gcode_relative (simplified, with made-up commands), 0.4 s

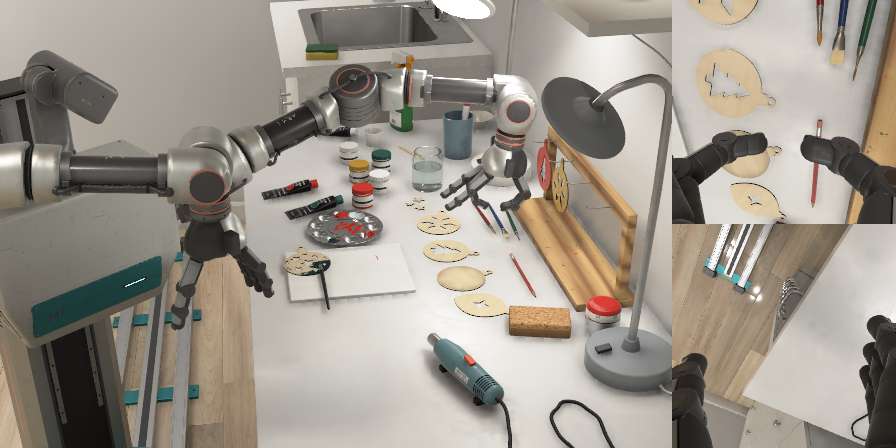R 483 29 234, 0 0 -100, 0 100 0, 126, tips 0 -75 145, 23 74 147, 0 74 147, -23 74 147. L 403 769 101, -13 -10 -99, 64 75 -16, 24, tips 0 22 129, 23 -103 129, 0 -20 131, -23 -98 133. Base. Camera 1518 -624 970, -68 58 -45, 66 75 -3

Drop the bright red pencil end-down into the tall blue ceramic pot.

T2 G91 G1 X52.0 Y-11.6 Z-46.3 A-4.1 B-4.0 C6.2 S23.8
